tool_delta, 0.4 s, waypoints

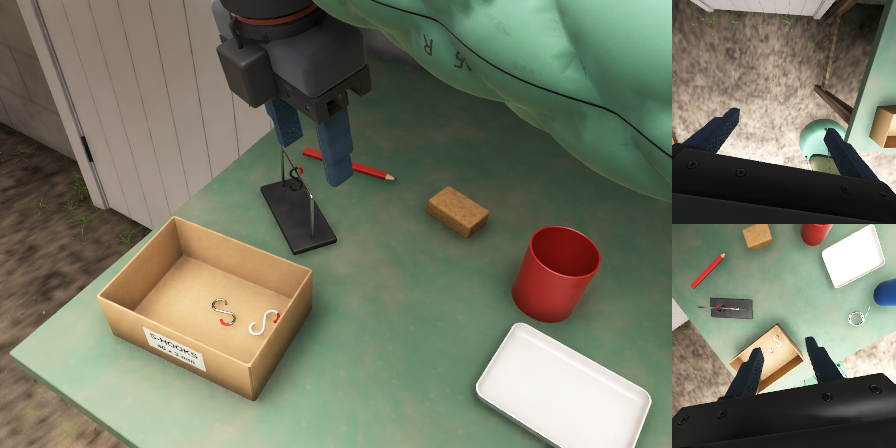R -9 291 363, 17 98 10, 63 -3 -77, 55. L -423 272 681, 0 100 0, 75 0 -66, 110. Camera 545, 2 72 69, 100 -3 0

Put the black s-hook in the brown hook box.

R516372592494528523477 L501500500500500500500
